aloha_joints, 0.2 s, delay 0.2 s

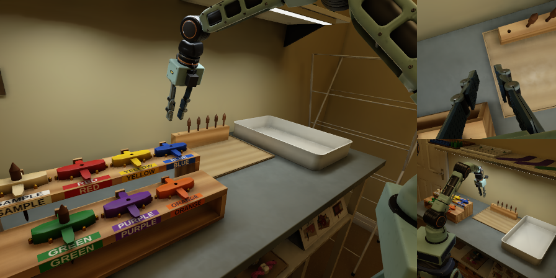R joints 19 42 19 71 -22 51 25, 711 -111 199, 32 -11 -94, -35 -94 -1, 32. Torso joints 386. Base. Camera 224 499 409, 46 -81 -36, -85 -52 7
[0.328, 0.730, 0.331, 1.247, -0.385, 0.883, 0.443, 0.23, 0.386, 0.000, 0.000, 0.000]

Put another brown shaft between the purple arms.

[0.444, 0.919, 0.336, 0.930, -0.349, 0.986, 0.220, 0.23, 0.386, 0.000, 0.000, 0.000]
